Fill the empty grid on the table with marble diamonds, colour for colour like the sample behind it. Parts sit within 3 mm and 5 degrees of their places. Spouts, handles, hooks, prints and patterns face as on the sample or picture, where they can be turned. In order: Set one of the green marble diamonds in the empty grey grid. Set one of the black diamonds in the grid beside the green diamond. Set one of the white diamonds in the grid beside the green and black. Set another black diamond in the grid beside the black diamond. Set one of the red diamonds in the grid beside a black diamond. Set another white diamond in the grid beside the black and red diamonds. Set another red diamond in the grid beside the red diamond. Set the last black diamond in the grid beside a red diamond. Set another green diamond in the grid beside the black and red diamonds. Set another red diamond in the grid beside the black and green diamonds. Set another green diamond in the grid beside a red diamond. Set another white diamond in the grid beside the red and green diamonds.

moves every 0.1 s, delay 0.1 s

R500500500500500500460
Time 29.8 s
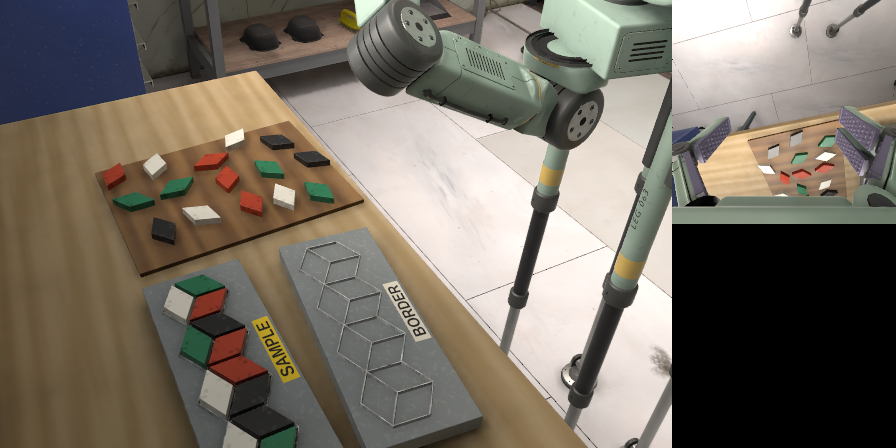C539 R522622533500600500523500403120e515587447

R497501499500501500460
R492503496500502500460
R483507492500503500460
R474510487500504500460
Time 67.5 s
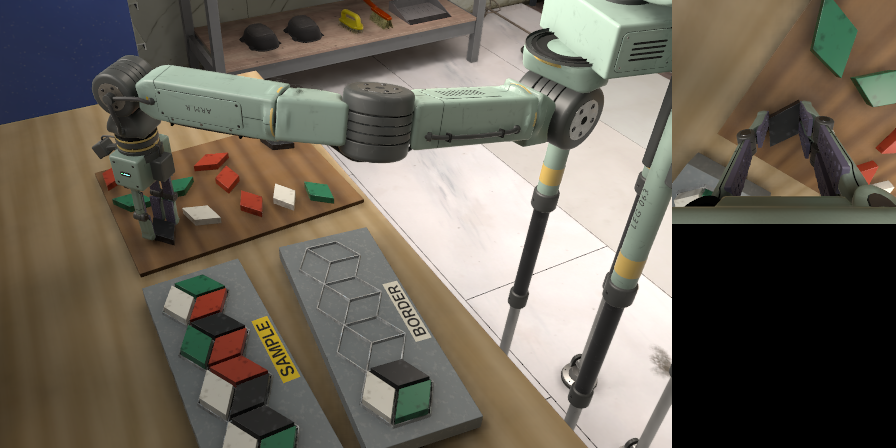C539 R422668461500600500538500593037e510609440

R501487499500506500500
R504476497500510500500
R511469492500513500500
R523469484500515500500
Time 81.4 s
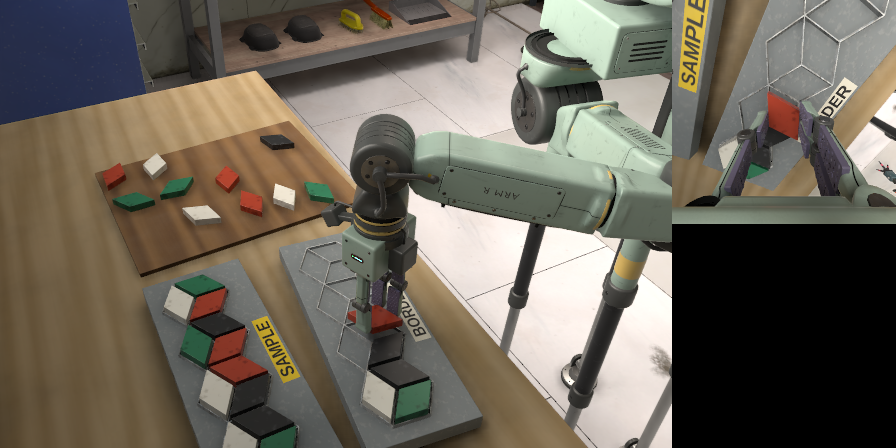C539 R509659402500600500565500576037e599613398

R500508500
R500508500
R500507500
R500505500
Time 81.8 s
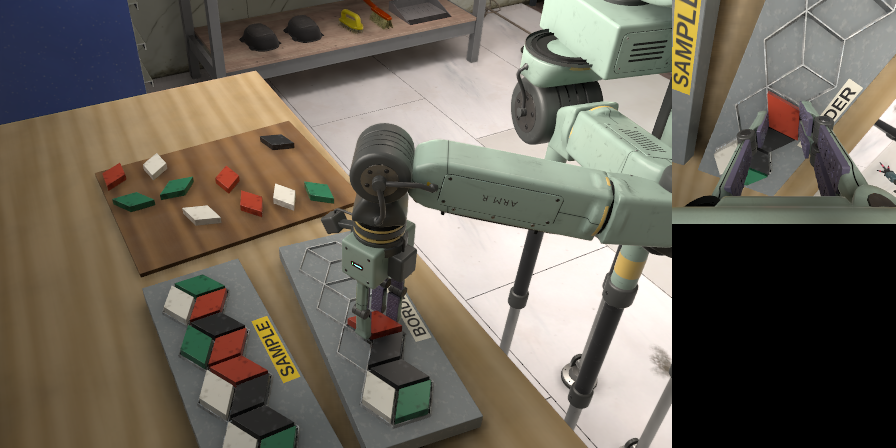C539 R509662402500600500565500576037e599615397

R500503500
R500502500
hold
hold
R500501500500500500513
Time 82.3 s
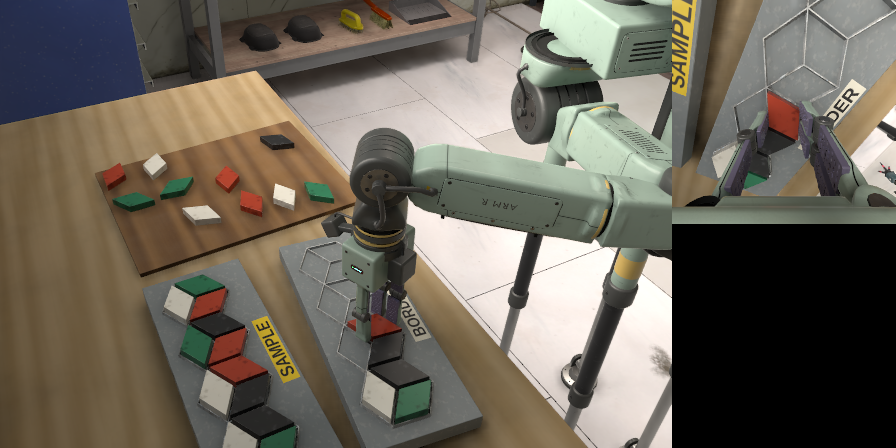C539 R509663402500600500565500576037e599615397

hold
hold
hold
hold
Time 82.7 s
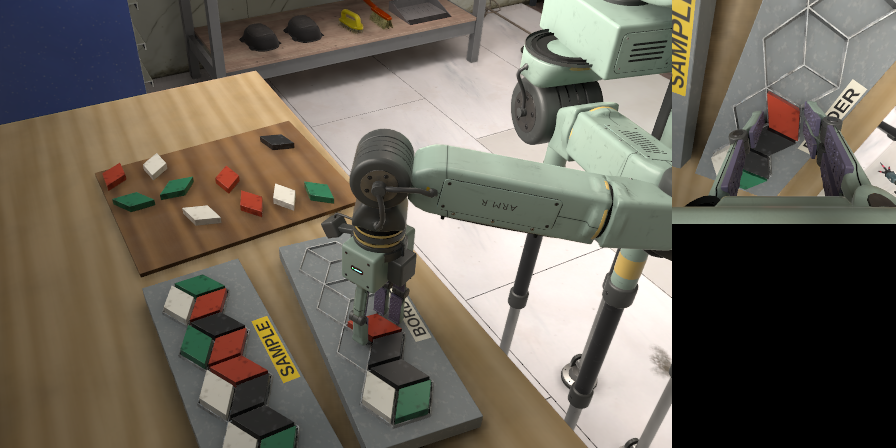C539 R509664402500600500565500576050e599616397

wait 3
R500494500500498500500
R499488502500496500500
R493480507500493500500
R485477514500491500500
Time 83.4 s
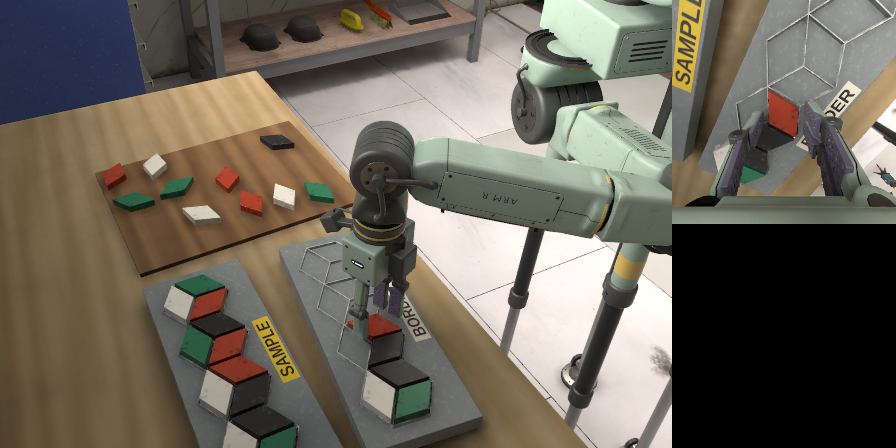C539 R509660402500600500562500579050e599614398

R475478524500489500500
R468484531500489500500
R463491536500489500500
R461495538500488500500
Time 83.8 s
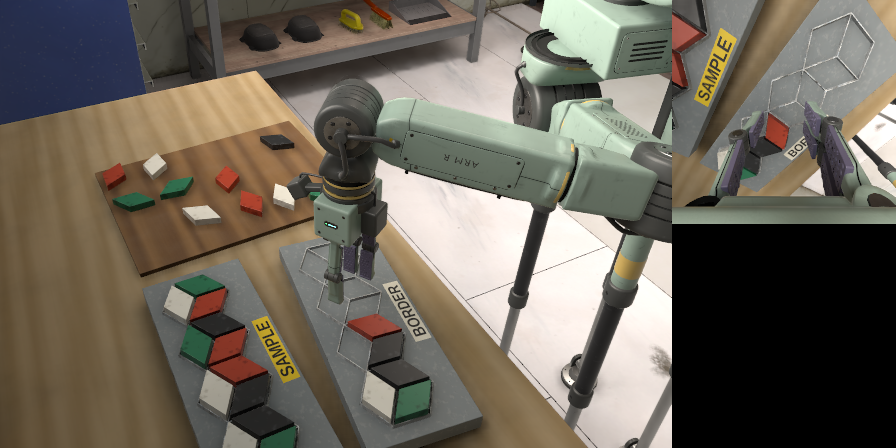C539 R498652413500600500549500587050e588607398

R460498539501488500500
R461499538501488500500
R461500538500489500500
R460500539500489501500
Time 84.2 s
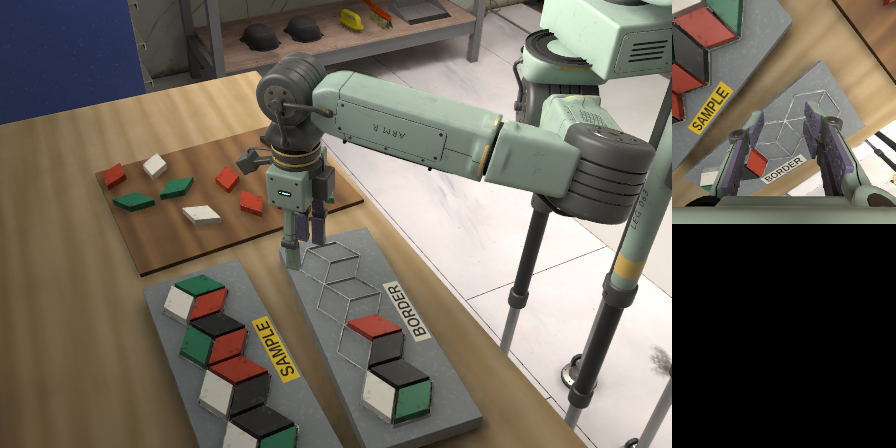C539 R482651428501600500533500594050e570603401

R461500538500488501500
R461500538500488501500
R460500539500488501500
R460500538500489501500
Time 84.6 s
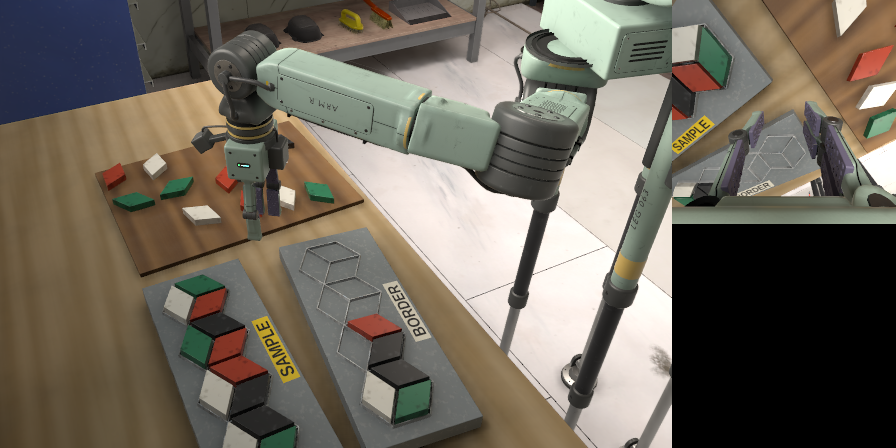C539 R466651444501600500517500599050e550600408

R461501538500489501500
R462504537500489501500
R462508536500488501500
R466512532500488500500
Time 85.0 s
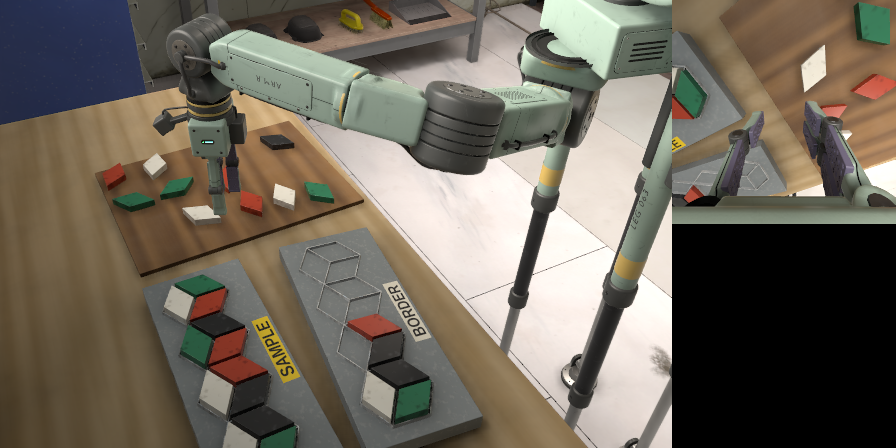C539 R449652460500600500501500600050e532599419

R473517526500489501500
R481521518500491501500
R488519510500493501500
R495514505500496500500
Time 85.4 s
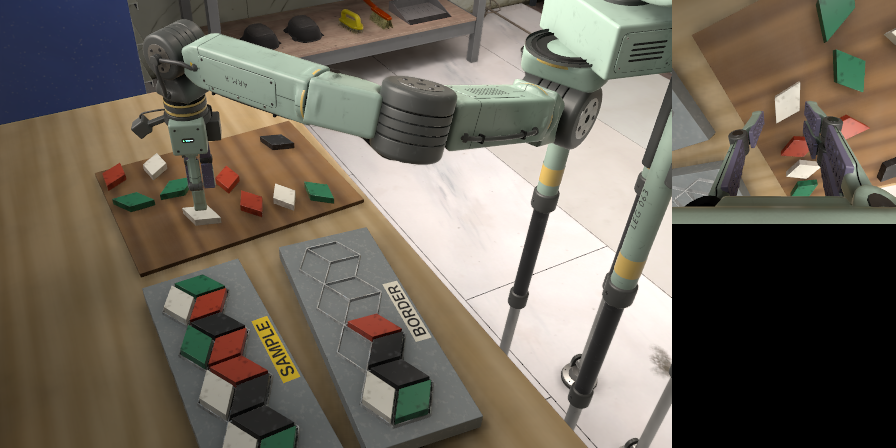C539 R439659470500600500486500599050e520602429

R499507501500498501500
hold
R500500499
hold
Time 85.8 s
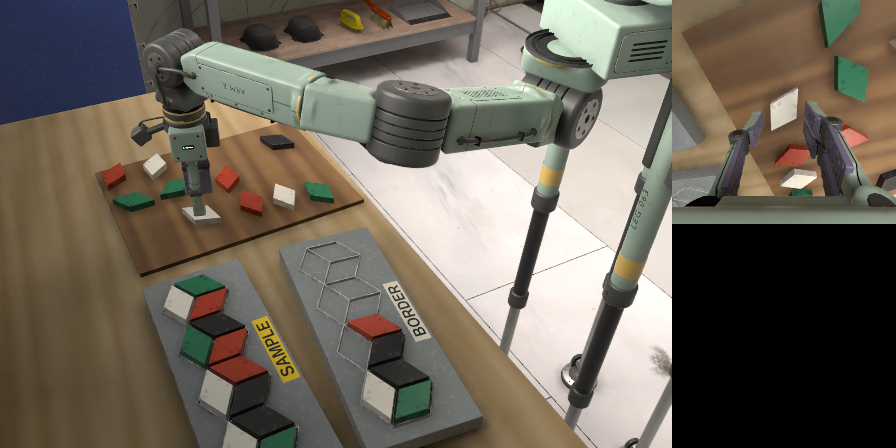C539 R438662470500600500483500599050e519604429

R500501500
R500505500
R500509500
R500511500
R500511500
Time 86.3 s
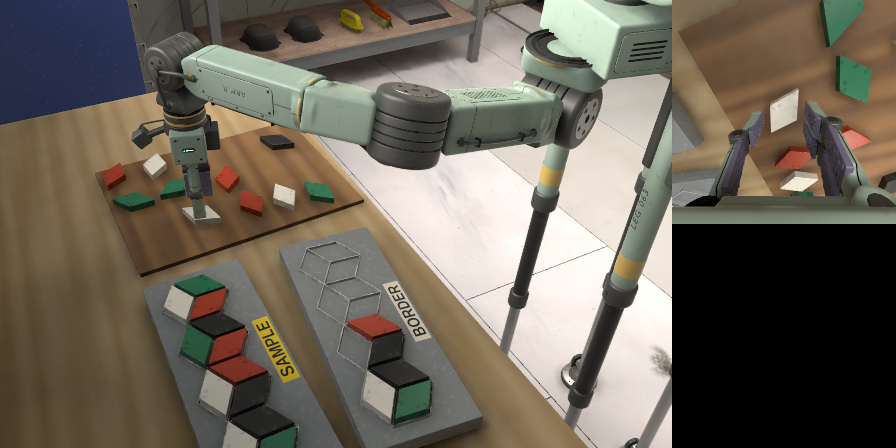C539 R438664470500600500483500599050e519605429

R500509500
R500507499
hold
hold
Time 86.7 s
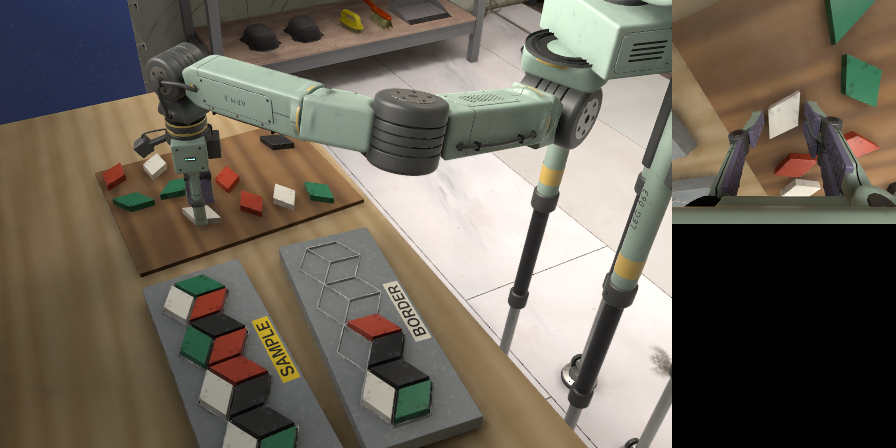C539 R438668470500600500483500599050e519606429

R500499500500500500460
R500500500500500500460
R500500500500500500460
R500500500500500500460
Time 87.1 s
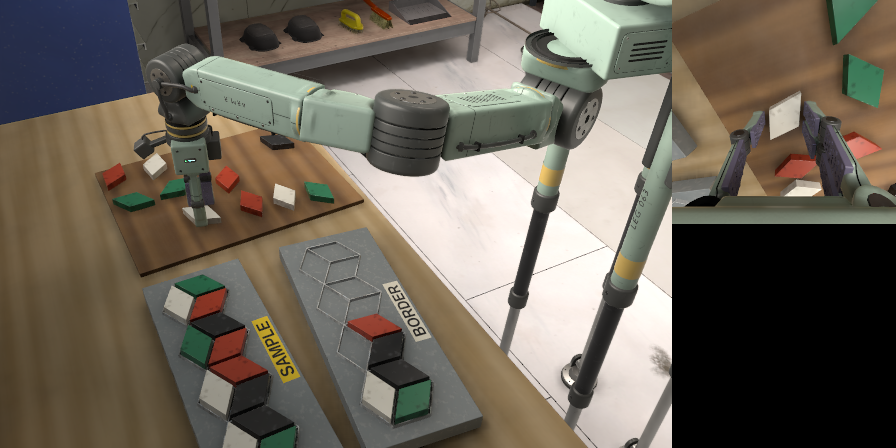C539 R438668470500600500483500599045e519606428

R500500500500500500462
hold
hold
hold
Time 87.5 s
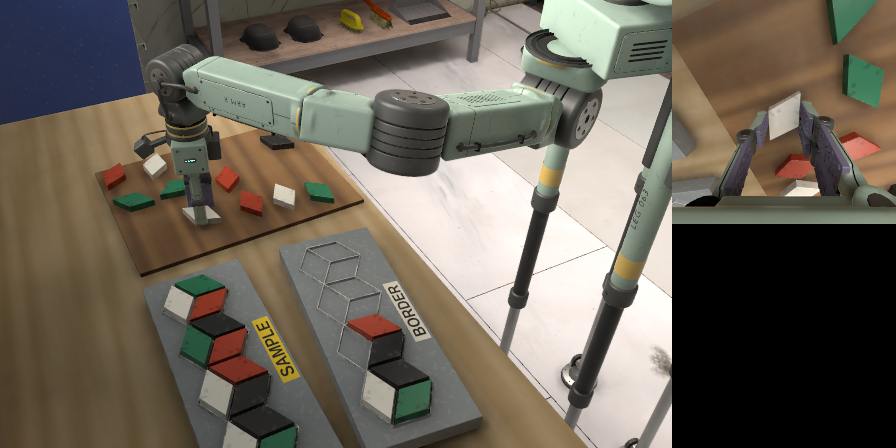C539 R438668470500600500483500599037e519606428

hold
hold
R500494500
R500487500500501500500
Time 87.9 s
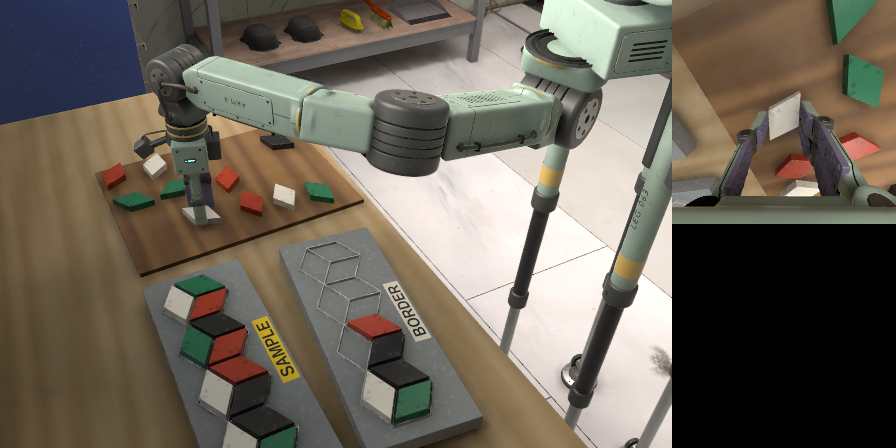C539 R438668470500600500483500599037e519606428

R503476496500502500500
R509469490501504500500
R518470478501507500500
R526475468502510500500
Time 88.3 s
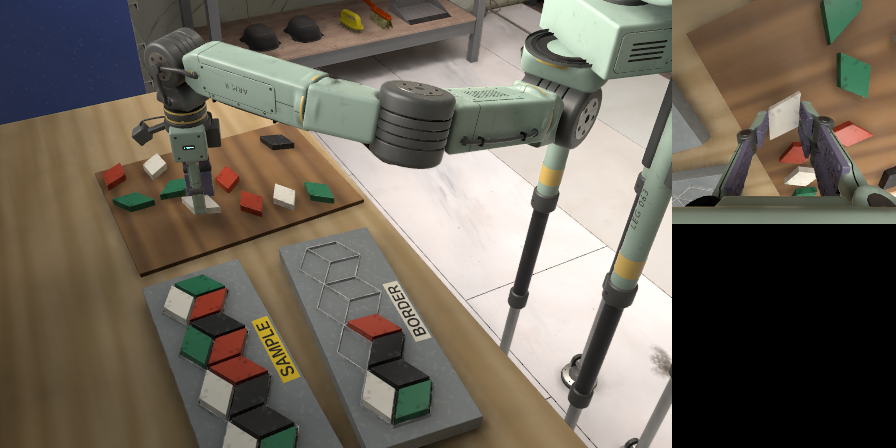C539 R440659469499600501486499599037e521603428

R532483461502512499500
R534489458502513499500
R535496457502513499500
R535499457503513499500
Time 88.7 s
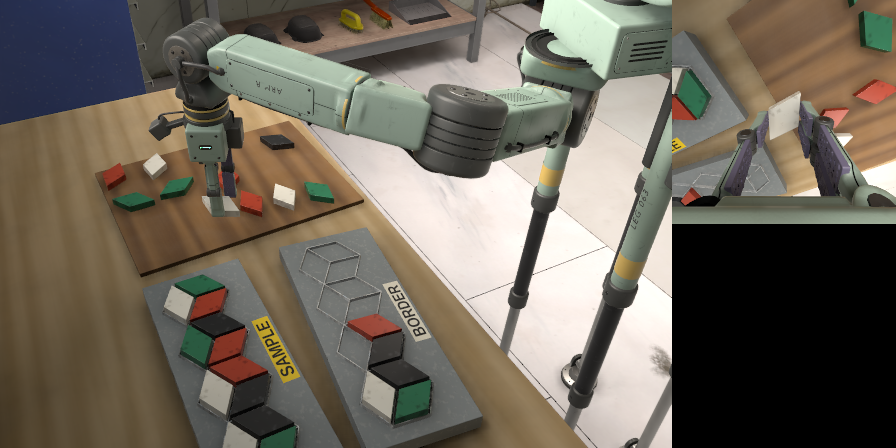C539 R452652454499600503502497600037e535600416

R536500455503513499500
R535500457502513499500
R536500457502513499500
R536500456502513499500
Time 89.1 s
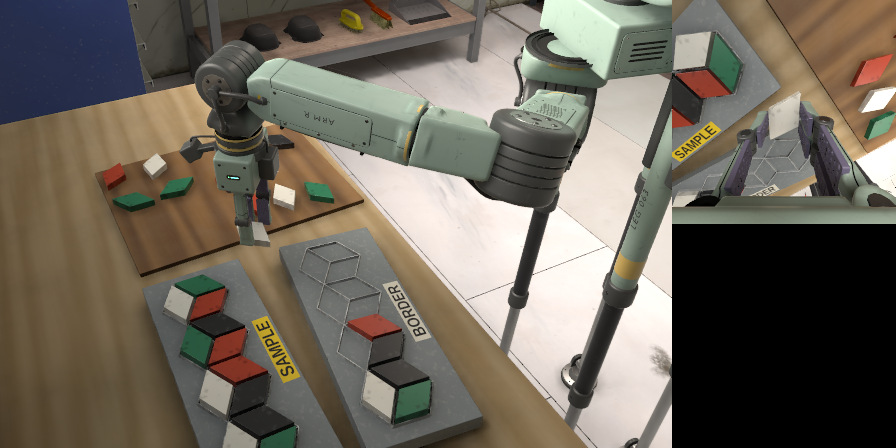C539 R467651436501600507521493598037e552602406

R536500455502513498500
R535500456502513498500
R535500457502513499500
R536502456502513499500e534502494
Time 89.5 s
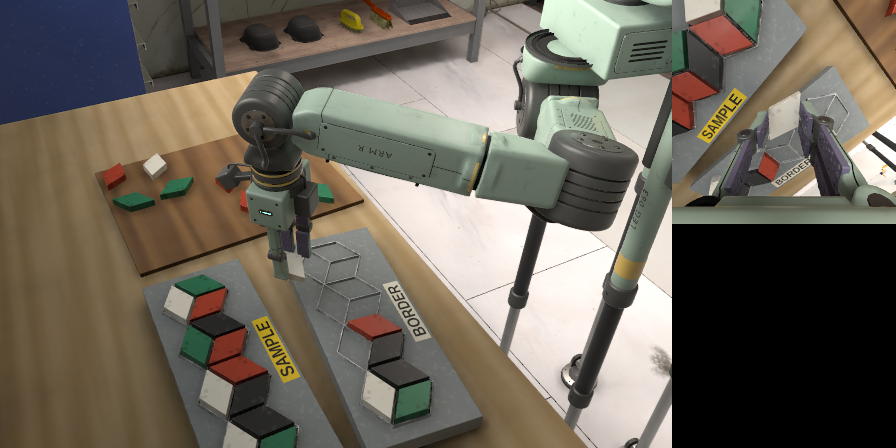C539 R481651418504600509538490592037e567605400

R533504459501512498500e530498497
R531506462501512498500e526499498
R527509467501512499500e521503498
R521512474501511499500e516502499
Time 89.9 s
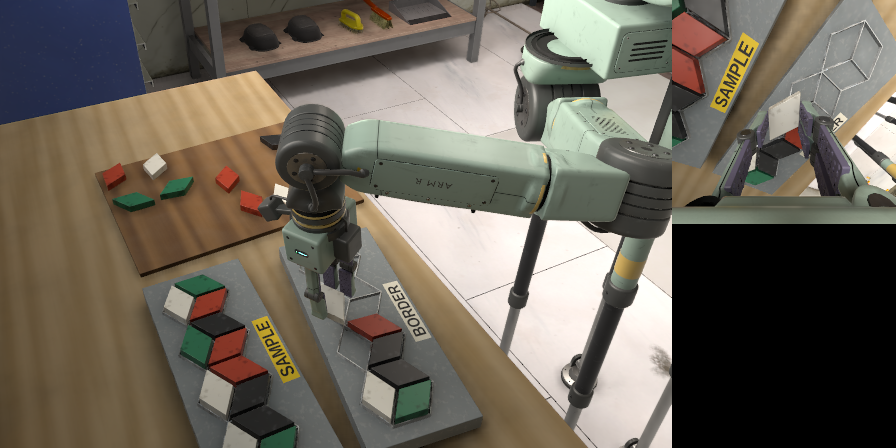C539 R495653401507599511554487583037e580606398

R513512484501508499500e510496501
R506510492501505499500e504493502
R502506497500502499500e501497501
hold
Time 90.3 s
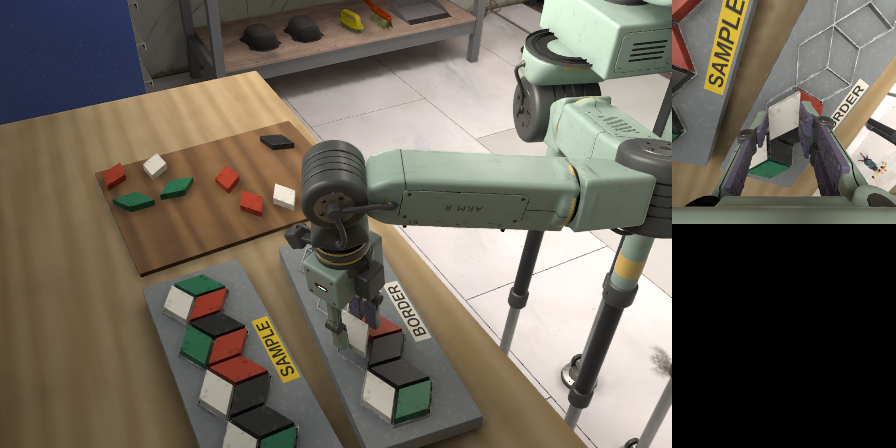C539 R502657393509599512563485576037e585606398

hold
hold
R500503500
R500506500
R500508500
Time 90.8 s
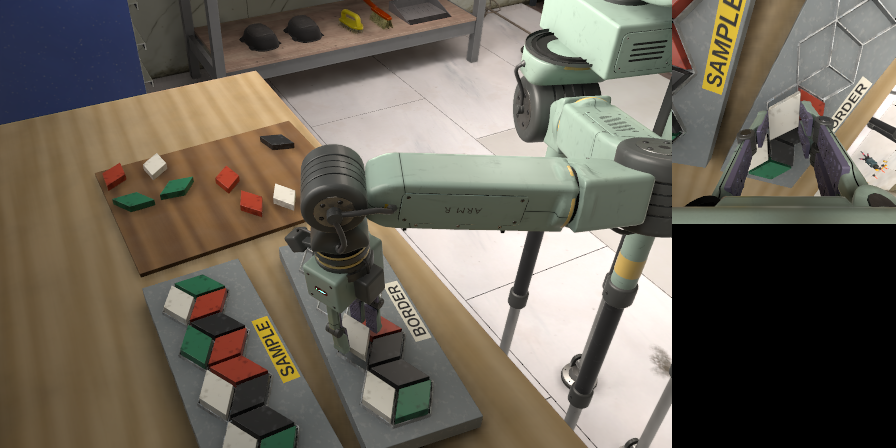C539 R502658393510599511564485576037e585606398

R500507500
R500506500
R500505500
hold
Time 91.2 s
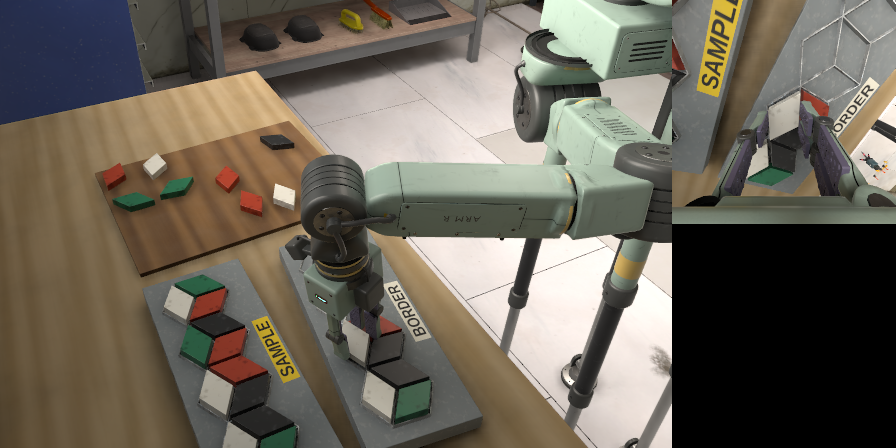C539 R502661393510599512564485576037e585607398

R500502500
hold
hold
hold
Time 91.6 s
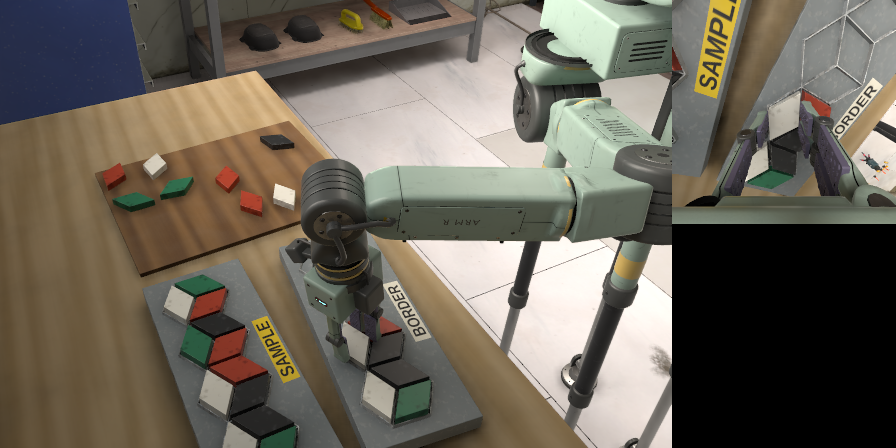C539 R502662393510599512564485576037e585608398

R501500500500501500513
hold
R500500500500500500500
hold
hold
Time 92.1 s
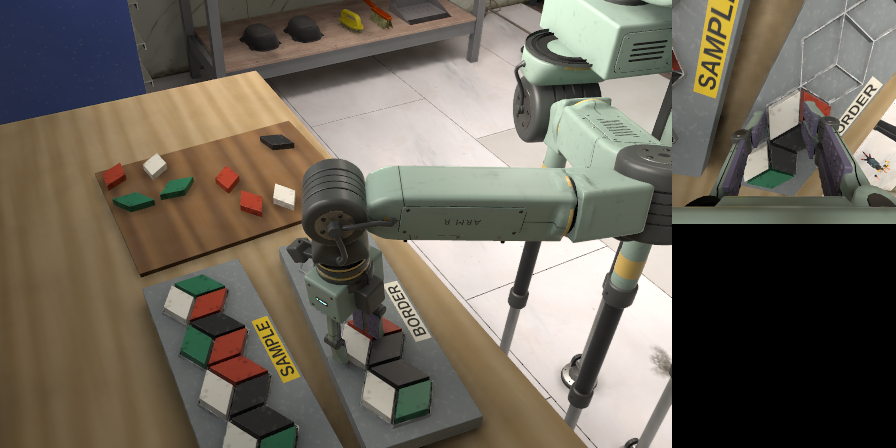C539 R502662393510599511564485575050e586608398

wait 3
R500494500
R499487502
R494480511499501501500
R488477522499502501500
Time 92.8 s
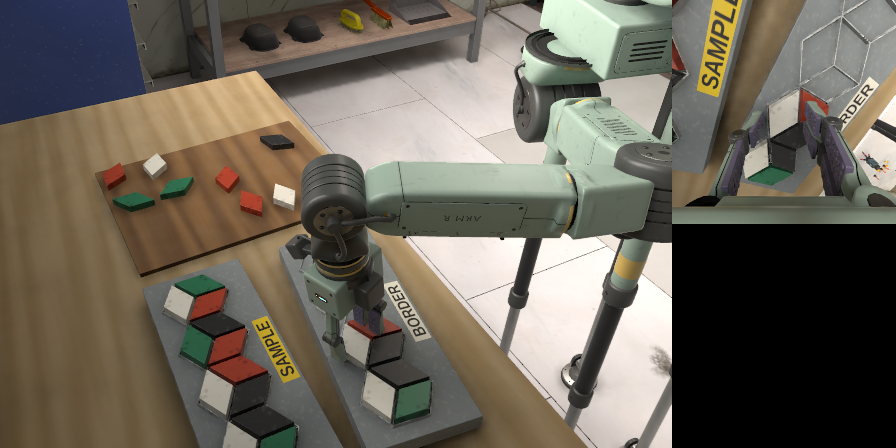C539 R502660393510599511564485575050e585607398

R482481534499502501500
R477486544499502501500
R474493550499502501500
R472496552498502501500
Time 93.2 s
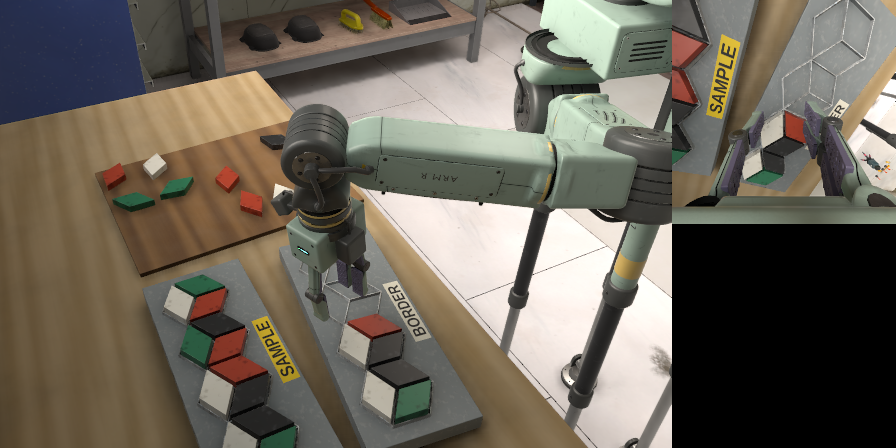C539 R495652406508599510566487574050e580602400

R472498552499502502500
R473499551499502502500
R473500551499502502500
R472500552499502501500
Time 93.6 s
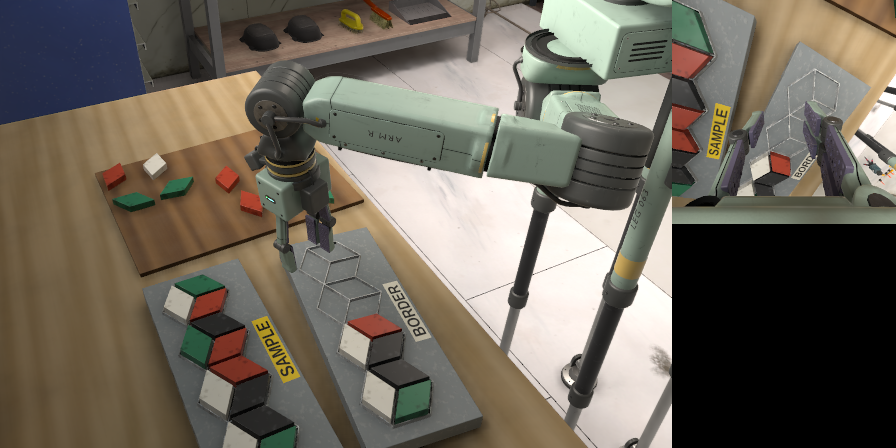C539 R484651427507600507568490572050e567599402

R472500552499502501500
R472500552499502502500
R473501551499502502500
R473500551499502502500
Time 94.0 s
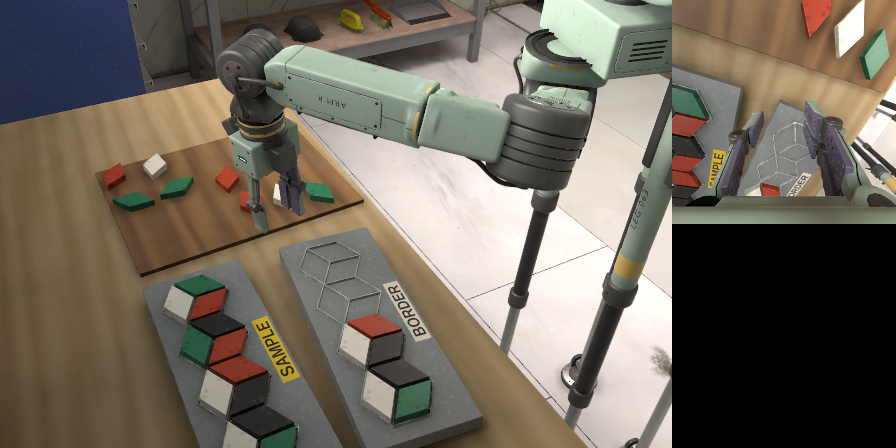C539 R472651449506600505571493570050e551597409

R472500552499502502500e457509522
R472500551499502502500e458511524
R473502551499502502500
R473503550499502502500
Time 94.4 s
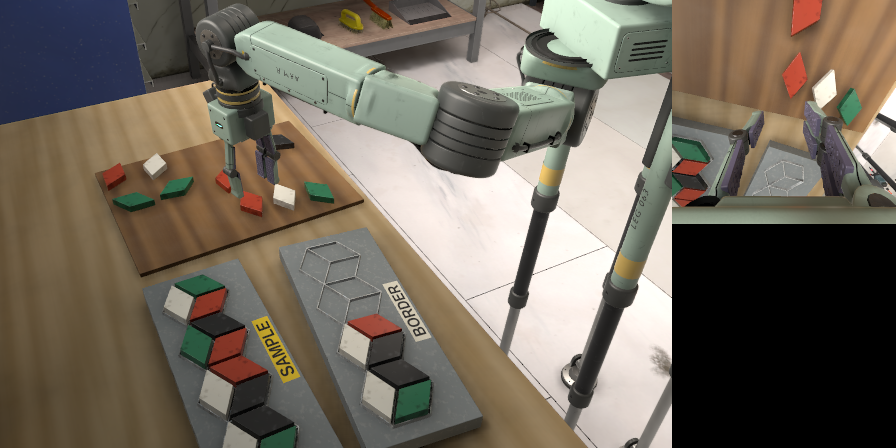C539 R461651470504600503573495568050e533599418

R474507549499502502500
R476512544499502502500
R481517536499502502500
R486520525
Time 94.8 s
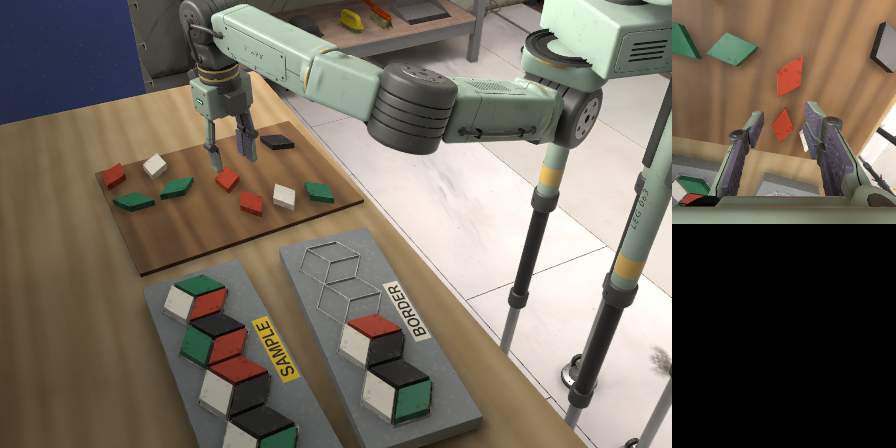C539 R450654490502600501575498566050e518600432

R492519514500501502500
R496515506
R499508501
hold
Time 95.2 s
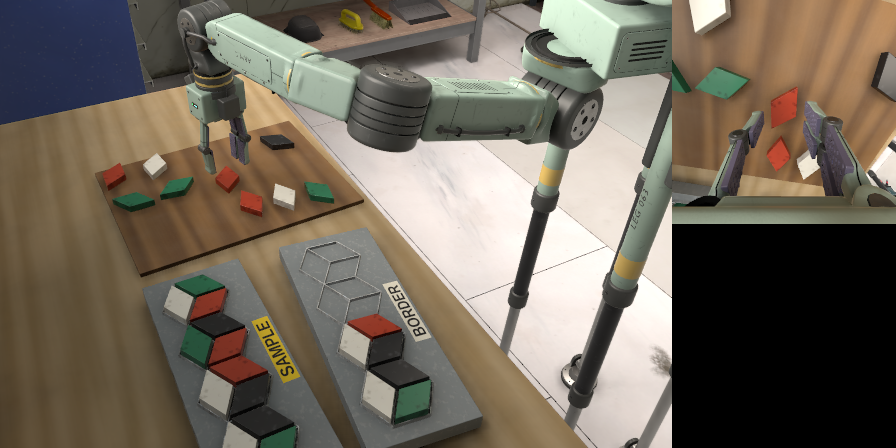C539 R446661497500600500576500565050e513603437

hold
hold
R500504499
R500509500
R500513500
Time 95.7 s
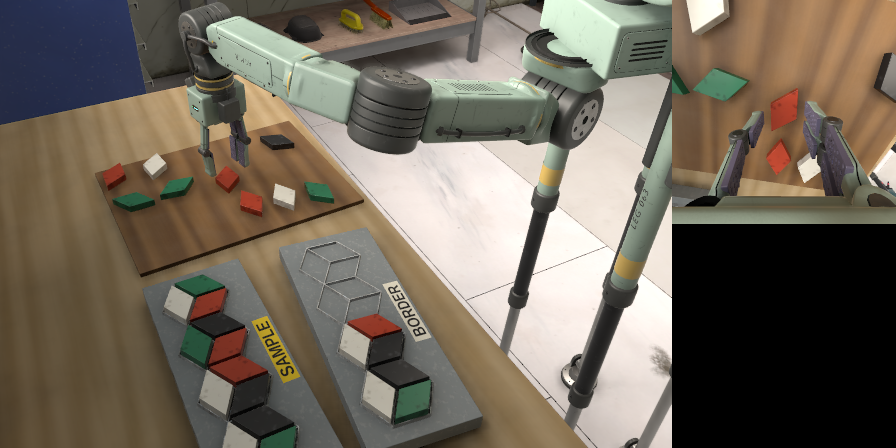C539 R446663497500600500576500565050e513603437

R500512500
R500509500
R500506500
R500503500
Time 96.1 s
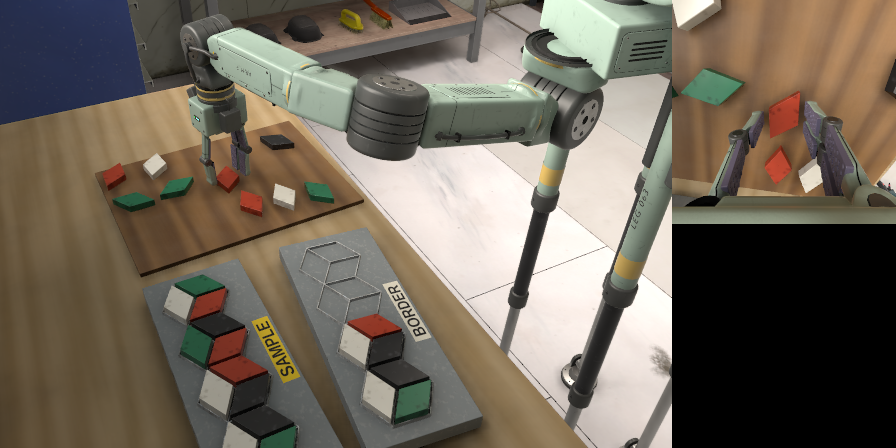C539 R446667497500600500576500565050e513606436

hold
R500500500500500500460
R500500500500500500460
R500500500500500500460
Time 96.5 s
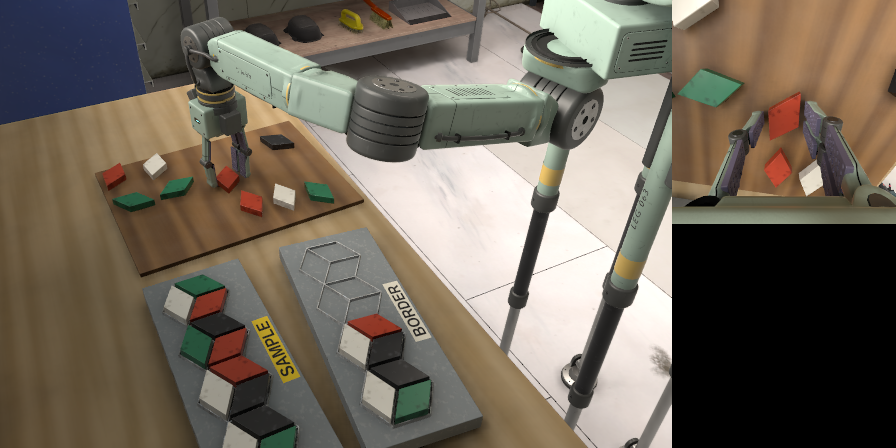C539 R446668497500600500576500565050e513606436

R500500500500500500460
R500500500500500500462
hold
hold
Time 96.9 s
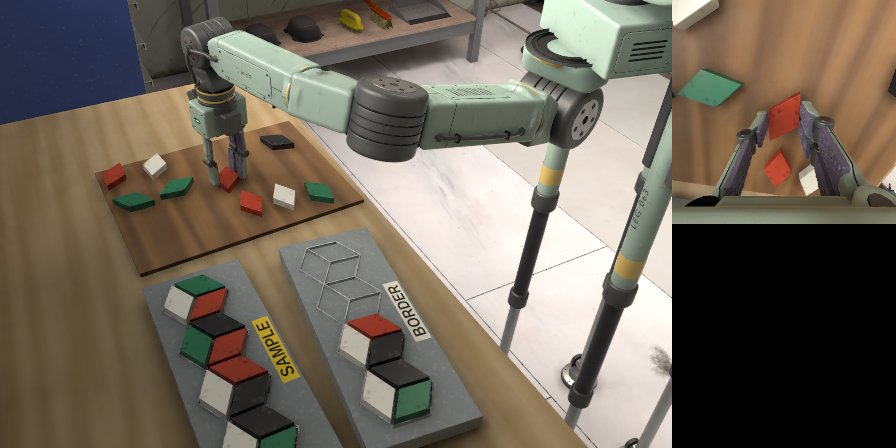C539 R446668497500600500576500565038e513606436

hold
hold
hold
R500496500
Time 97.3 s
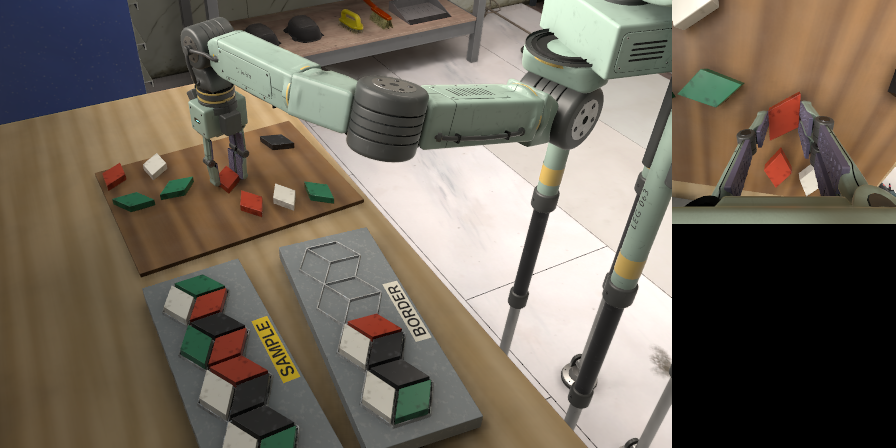C539 R446668497500600500576500565037e513606436

R501492500
R501484499500497500500
R502478496500494500500
R506474490500488500500
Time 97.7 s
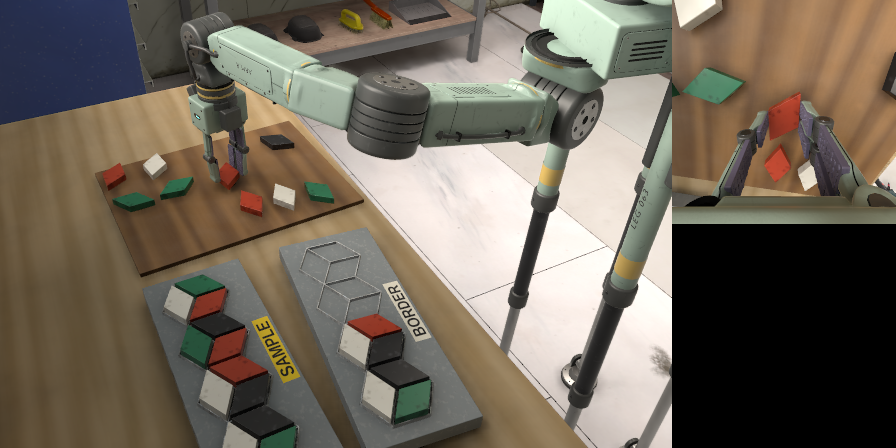C539 R446665497500600500575500566037e513604436

R511475484500484500500
R515480479500481500500
R518484475500480499500
R519490472500480499500e520501477
